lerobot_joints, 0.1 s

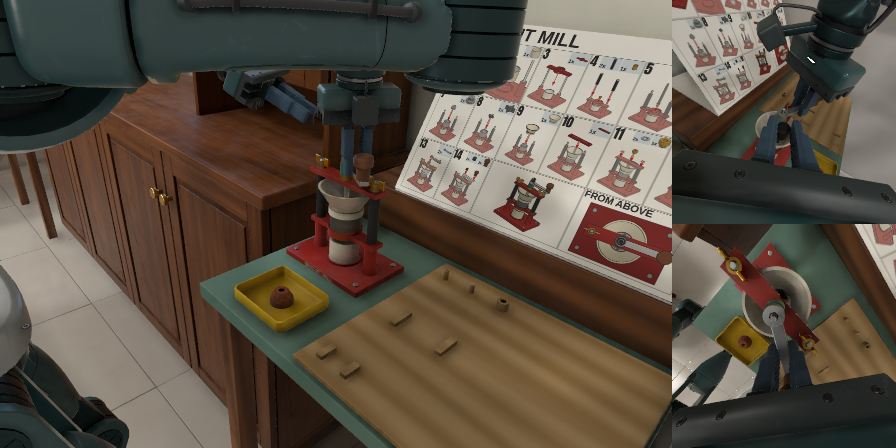R joints 89 39 -93 97 -92 87 2, 480 -164 200, 1 -1 -100, 83 -55 1, 13. L joints 66 36 -76 107 -101 30 -8, 482 -50 261, 28 -86 -42, -95 -32 1, 17. Torso joints 459. Base. Camera -46 -604 466, 66 59 -47, 68 -73 3
{"right_j1.pos": 88.7, "right_j2.pos": 38.6, "right_j3.pos": -92.8, "right_j4.pos": 97.0, "right_j5.pos": -92.1, "right_j6.pos": 86.7, "right_j7.pos": 2.1, "right_grip.pos": 12, "left_j1.pos": 65.8, "left_j2.pos": 36.4, "left_j3.pos": -76.0, "left_j4.pos": 106.9, "left_j5.pos": -100.6, "left_j6.pos": 30.1, "left_j7.pos": -8.5, "left_grip.pos": 15, "t1.pos": 458.7, "forward.pos": 0.0, "left.pos": 0.0, "turn_left.pos": 0.0}

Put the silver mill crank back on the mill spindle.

{"right_j1.pos": 88.6, "right_j2.pos": 38.7, "right_j3.pos": -92.8, "right_j4.pos": 97.1, "right_j5.pos": -92.1, "right_j6.pos": 86.6, "right_j7.pos": 2.1, "right_grip.pos": 0, "left_j1.pos": 65.8, "left_j2.pos": 36.4, "left_j3.pos": -76.0, "left_j4.pos": 106.8, "left_j5.pos": -100.6, "left_j6.pos": 30.1, "left_j7.pos": -8.5, "left_grip.pos": 0, "t1.pos": 458.7, "forward.pos": -0.3, "left.pos": 0.0, "turn_left.pos": 0.0}
